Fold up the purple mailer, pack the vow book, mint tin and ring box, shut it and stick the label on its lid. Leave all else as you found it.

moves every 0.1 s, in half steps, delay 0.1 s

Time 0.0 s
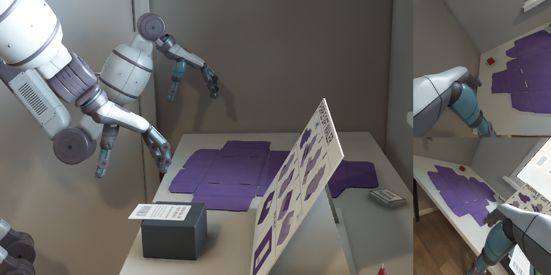C515 R451603573500600501596500527119t521486652i530630654m506630655e367465514 L484591711500600500404500473119t521514652i530370654m506370654e390624696

hold
R500502500 L500502500
Re503502494 Le494498499
Re505504489 L500502500e488492500
Re506504485 L500502500e482488501
R500504500e510508482 Le478486499
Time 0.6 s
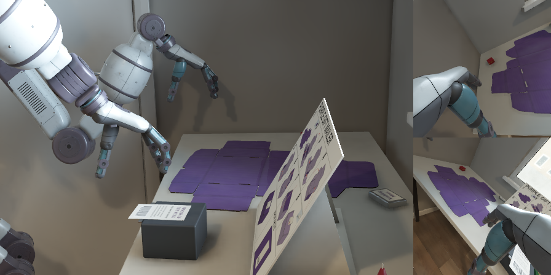C515 R451603573500600501596500527119t521486652i530630654m506630655e368466513 L484591711500600500404500473119t521514652i530370654m506370654e389623696

R500504500e509508479 L500504500e474482500
Re509510477 Le470478500
Re509510475 Le466474501
Re511512474 Le464470501
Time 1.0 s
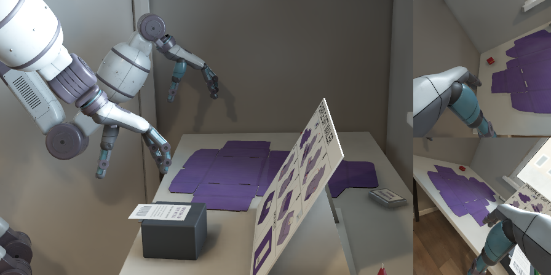C515 R452604573500600501596500527119t521486652i530630654m506630655e369467509 L484592711499600500404499473119t521514652i530370654m506370654e384620696

R498502498e509512477 L500504500e462468501
Re507512477 Le462466499
Re505514479 Le464466501
Re503514481 Le466466501
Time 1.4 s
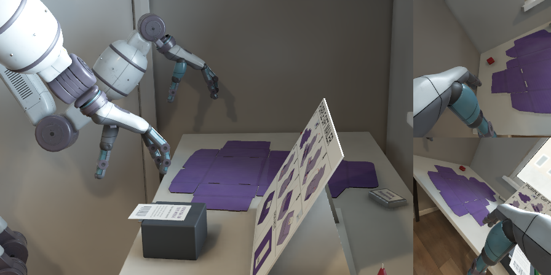C515 R451604573500600501596500527119t521486652i530630654m506630655e371469503 L484592711499600500404499473119t521514652i530370654m506370654e376612696

Re502512484 L498500500e468466502
Re500512486 Le472468502
R500498500e498510488 L500500500e478472501
Re497510490 L500500500e482478501
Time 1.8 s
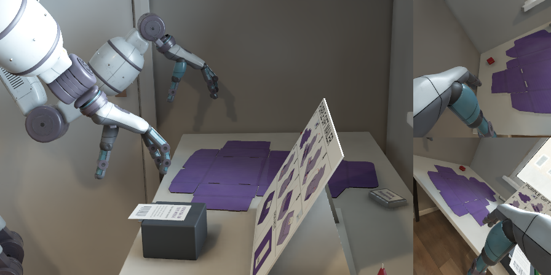C515 R451604573500600501596500527119t521486652i530630654m506630655e371472500 L484591711499600500404499473119t521514652i530370654m506370654e370605697

Re497506494 Le488482502
R502496500 L500496500
hold
R500498502 L502498500
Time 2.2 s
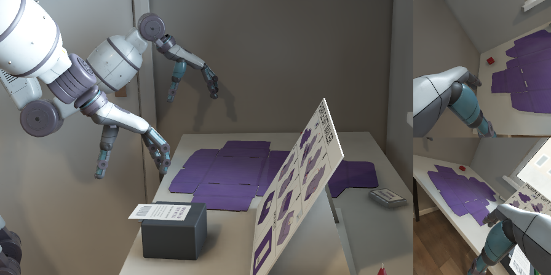C515 R451604573499600501596500527119t521486652i530630654m506630655e371473498 L484591711499600500404499473119t521514652i530370654m506370654e367601697

hold
hold
hold
R510498511504510501500 L507498489502510498500e498500529
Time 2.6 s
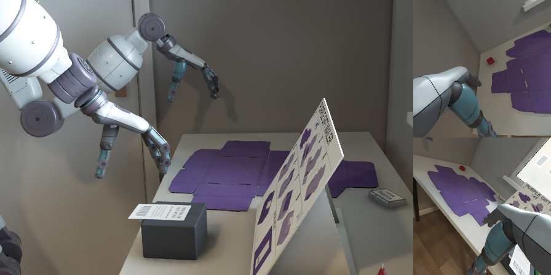C515 R451604573499600501596500527119t521486652i530630654m506630655e371473498 L484592711499600500404499473119t521514652i530370654m506370654e367601697

R517500524510520503500 L515498476505522495500e498504561
R528500541515530504500 L525502462507534491500e502504589
R536502552519538507500 L532506451509546491500e509500606
R541500559521544507500 L535504447510552488500e518490615
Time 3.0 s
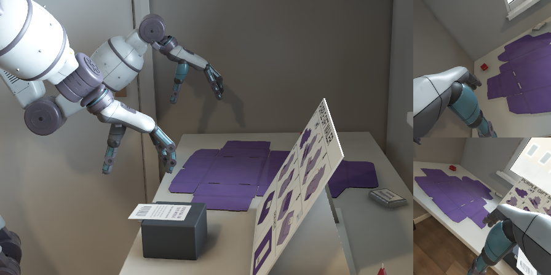C515 R455604580497600510599502510119t521486652i530630654m506630655e372480498 L488592705504600504400504492119t521514652i530370654m506370654e367602708

R541500559521546507500 L537502444510554488500e524480616
R539502559523546507500 L536506442509554489500e530470611
R539498559523544505500 L537502444506552487500e535458606
R536502556521542505500 L533504449507550489500e538450600
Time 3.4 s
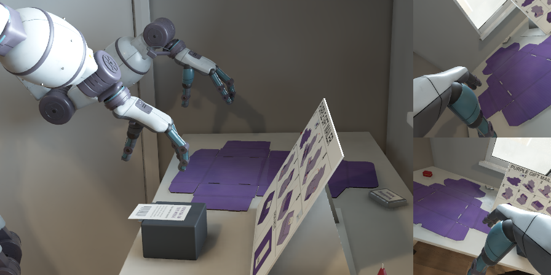C515 R464604593497596528597509477119t521486652i530630654m506630655e378497498 L496592693515598510406511531119t521514652i530370654m506370654e373598732

R534502552517538506500 L530504453507548491500e541446589
R526502539513530504500 L526500468505536491500e534452566
R493498481494486497500 L500498500498496500500
hold
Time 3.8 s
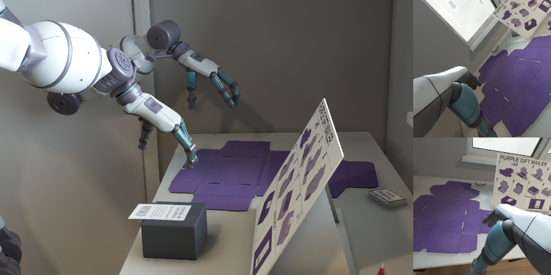C515 R470604603501592538589516457119t521486652i530630654m506630655e385512502 L499593688520597510412513546119t521514652i530370654m506370654e377592744

hold
hold
L502502500
L502500498e498506488
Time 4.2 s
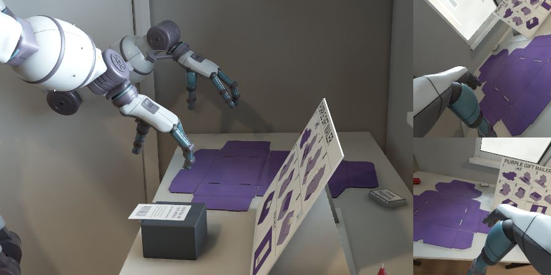C515 R467604598500594534593513465119t521486652i530630654m506630654e382506500 L499593688519598511412513545119t521514652i530370654m506370654e377592743

Le494510475
Le494512469
hold
L500502498
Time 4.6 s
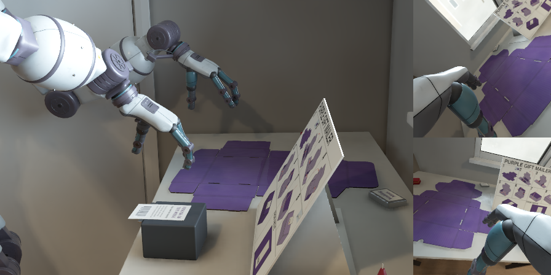C515 R467604598500594534593513465119t521486652i530630654m506630654e382506500 L499593688519598510412513545119t521514652i530370654m506370654e376594739

hold
hold
hold
R500500500 L500500500
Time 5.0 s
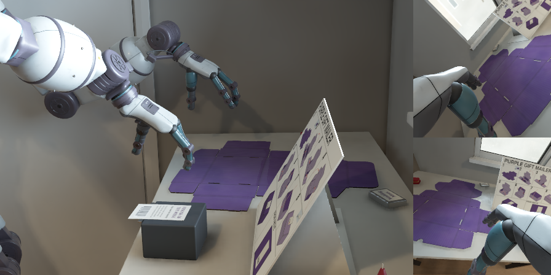C515 R467604598499594534593513465119t521486652i530630654m506630654e382506500 L499593688519598510412513545119t521514652i530370654m506370654e376594739

R500500502 L500500500 B500499499
R499500504 L499500504 B501498499
R499500506 L497498506 B501498499
R499500508500498500500 L495498511 B501497498
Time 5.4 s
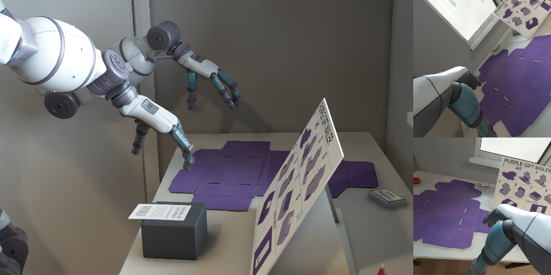C515 R467604598500594534593513465119t521486652i530630654m506630654e382506500 L499594688519598510412513545119t521514652i530370654m506370654e376594739

R498500512 L494500513500498500500 B501496498
R496498513 L494500513 B502496498
R496500515 L492500515 B502495497
R496500517500498500500 L493498519 B502495496
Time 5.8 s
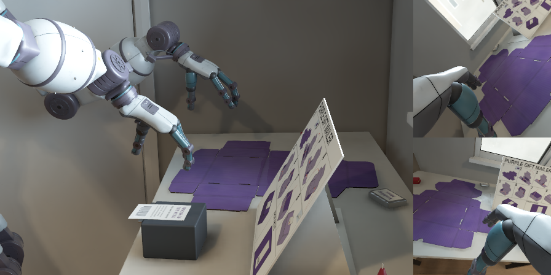C515 R467604598499594534593513466119t521486652i530630654m506630654e383508499 L498594688519598510412513545119t521514652i530370654m506370654e376595739

R497500519 L491500521500498500500 B502494496
R495498521500498500500 L489500522 B503493496
R495498523 L489500524500498500500 B503492496
R495500525500498500500 L489500526 B503492495
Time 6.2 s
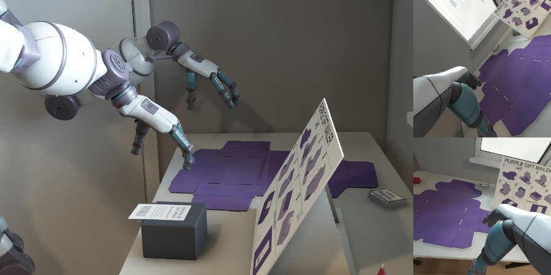C515 R467604598499594534593513466119t521486652i530630654m506630654e384511496 L498594688520598510412513545119t521514652i530370654m506370654e376595739

R494500527500498500500 L486500528500498502500 B503491494
R492500529500498500500 L484500532500496500500 B504491494
R492500529500498500500 L484498532500496500500 B504490494
R492500531500496500500 L485500534 B504490494
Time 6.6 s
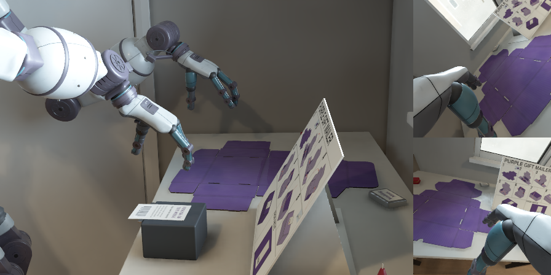C515 R467604598499594534593513465119t521486652i530630654m506630654e385516494 L498594688520598510411513545119t521514652i530370654m506370654e376596738

R493500533 L485498536500498500500 B504489493
R493500535500496500500 L483500539500496500500 B505488493
R491500538 L481502539 B505488493
R491500538500498500500 L481500539500498500500 B505488493
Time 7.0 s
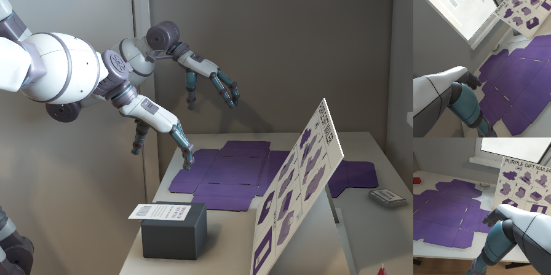C515 R467604599499594534593513466119t521486652i530630654m506630654e388522490 L498593688519598510411513545119t521514652i530370654m506370654e376597738

R489502540500496500500 L480500543500496500500 B505487492
R490500542 L478500545 B505486491
R488500542500496500500 L478500544500496502500 B505486491
R490500542500496500500 L478500547 B505486492
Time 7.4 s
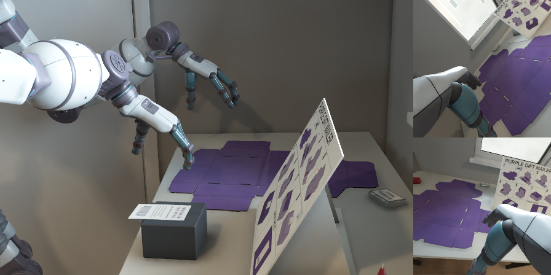C515 R467604599499594533593513466119t521486652i530630654m506630654e390530487 L498594688520598510412513545119t521514652i530370654m506370654e376598738

R490502544500496500500e521532521 L478500547500496500500 B506486491
R488502546 L477502550500496500500 B506485491
R488500546500496500500 L477500550500496500500 B506485491
R488500546 L477500550500496500500 B506485491
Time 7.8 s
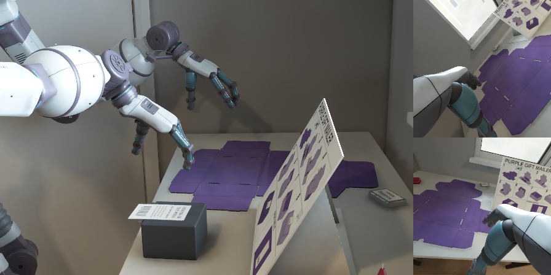C515 R467604599500594534593513466119t521486652i530630654m506630654e394538485 L498594689519598510412513545119t521514652i530370654m506370654e376598737

R487500548500496500500 L475500552500496500500 B506484490
R487500548500496500500 L475500552500496502500 B506484490
R489502548500496500500 L475502552500496502500e467500525 B506484490
R489500548500496500500 L475500552500496500500 B506484490
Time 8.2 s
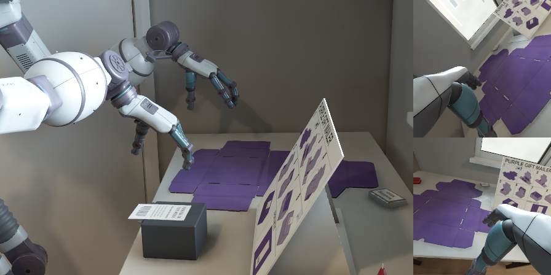C515 R467604599500594534593513466119t521486652i530630654m506630654e397547483 L498594689519598510411513545119t521514652i530370654m506370654e375597737

R487500550500496500500 L475500554500496500500 B506484490
R487500550500496500500e527534533 L476500556502496500500 B507484490
R487500550500494500500 L473502554500496502500 B507483490
R489500550 L475500554500494502500 B506483490
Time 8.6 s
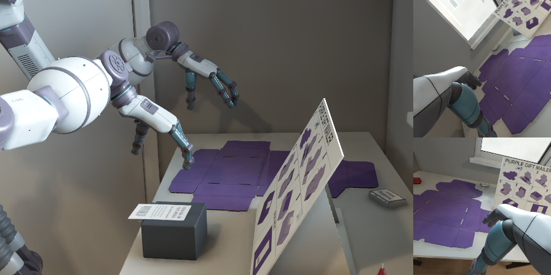C515 R467604599500594534593512466119t521486652i530630654m506630654e402555481 L498594689519598510412513545119t521514652i530370654m506370654e374597735

R487500550500496502500 L475498552 B506484490
R485502551500496502500 L473500552500496500500 B506484490
R487500550500496500500 L474500556500496500500 B506484490
R487500550500496500500 L473502554500496500500 B507484490
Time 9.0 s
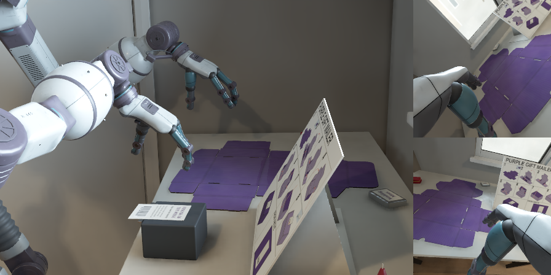C515 R467604600499594534593513466119t521486652i530630654m506630654e406563481 L498593689519598510411513545119t521514652i530370654m506370654e373595735

R487500548500496500500e523526537 L475502552500496500500 B507484490
R489502548500496500500e525524537 L477500552500496500500 B506484490
R489500548500496500500 L477500552500496500500 B506484491
R486500546500496500500 L473500550500496500500 B506484491
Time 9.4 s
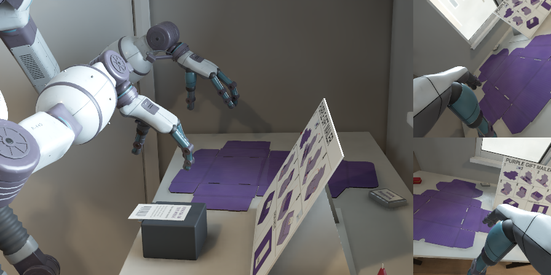C515 R467604600499594534593513466119t521486652i530630654m506630654e410569481 L498594689519598510412513545119t521514652i530370654m506370654e371593734

R488498546500496500500 L475500550500496500500 B506485491
R488500544500496500500 L477500550500496502500e464492517 B506485491
R488502546500496500500 L479502549500496502500e466492515 B506485491
R490502544500496500500 L478500547500496500500 B505486491
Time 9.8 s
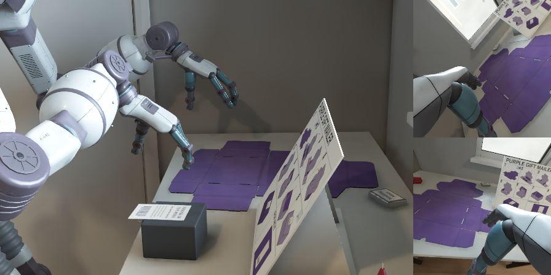C515 R467604600499594534593513466119t521486652i530630654m506630654e413575481 L498593690519598510411513545119t521514652i530370654m506370654e369591731

R490500542500496500500 L478500544500496500500 B505486491
R488498542500496500500e521516535 L478500544500496500500 B505486492
R489500540e521514533 L480500543502496500500 B505487492
R491502538500498500500 L480502541 B505488492
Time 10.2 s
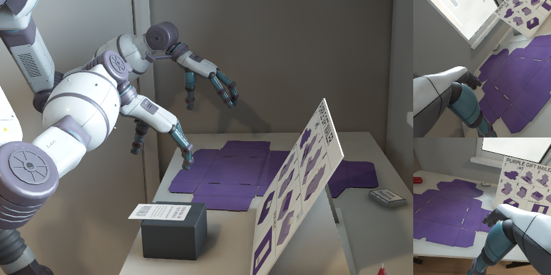C515 R467604600499594534593513466119t521486652i530630654m506630654e417579482 L497594690519598510411513544119t521514652i530370654m506370654e367588729

R491500538500496500500 L481500539500498500500 B505488492
R489500536 L481500539500496500500 B505488493
R491500534500496500500 L481500539500496500500 B504488493
R492500531 L483500535 B504489494
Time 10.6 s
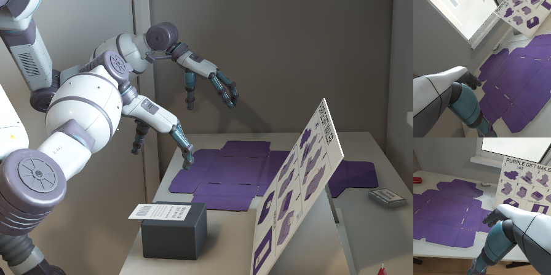C515 R467604600499594534593513466119t521486652i530630654m506630654e419583482 L498593690520597511411513544119t521514652i530370654m506370654e365586726

R492500529500498500500 L484500532500498502500 B504490494
R492500529500498500500e514506524 L486500532500496502500 B504491494
R494500529 L486502530 B504491494
R493500525500498500500 L488500528500498500500 B503492495
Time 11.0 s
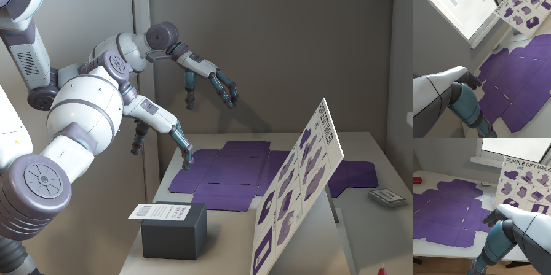C515 R467604600499594534593513466119t521486652i530630654m506630654e421585483 L498593690519598510411512544119t521514652i530370654m506370654e364584724

R493500523 L487500524 B503492495
R493500521500498500500 L487500522500498500500 B503493496
R495500521 L489500522 B502493496
R497500519500498500500 L493500519500498500500 B502494497
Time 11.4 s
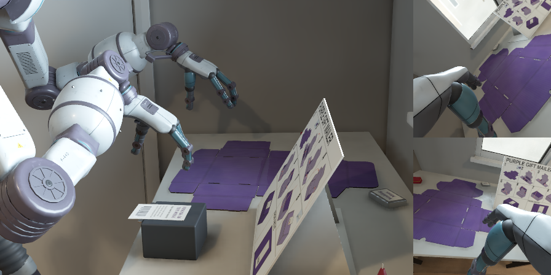C515 R467604600499594534593513466119t521486652i530630654m506630654e422587483 L497594690519598510411512544119t521514652i530370654m506370654e363582721

R496500515 L492500517 B502495497
R498500512500498500500 L492500515 B502496497
R498500512 L494500513500498500500 B502496497
R497498510 L495500511 B501497498
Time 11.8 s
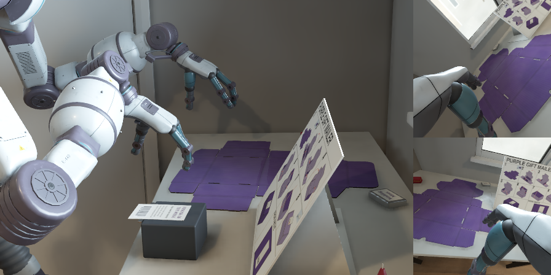C515 R467604600499594534593513466119t521486652i530630654m506630654e423588483 L497593690519598510411512545119t521514652i530370654m506370654e362581720

R499500506 L497500506 B501498499
R499500504 L499500504
L499500504 B500499499
hold
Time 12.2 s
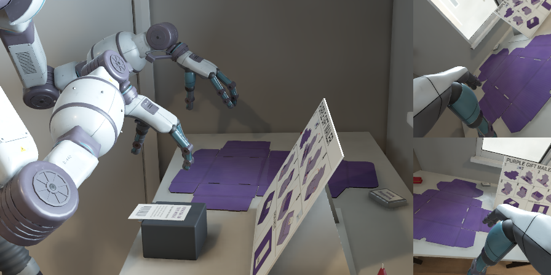C515 R467604600499594534593513466119t521486652i530630654m506630654e423588484 L497593690519598510411513544119t521514652i530370654m506370654e362581719

hold
hold
hold
hold
R500500502
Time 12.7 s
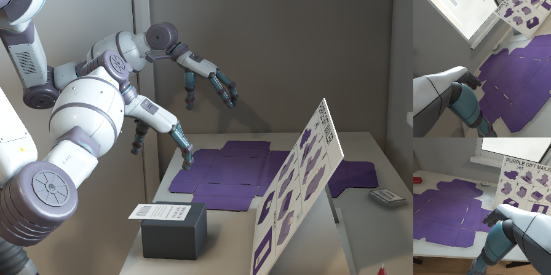C515 R467604600499594534593513466119t521486652i530630654m506630654e423588483 L497593690519598510411512544119t521514652i530370654m506370654e362581719

R499500506500500502500e506498503
R498502514503500504500e515494508
R497504523503500504500e524490511
R494506529503500506500e531486516
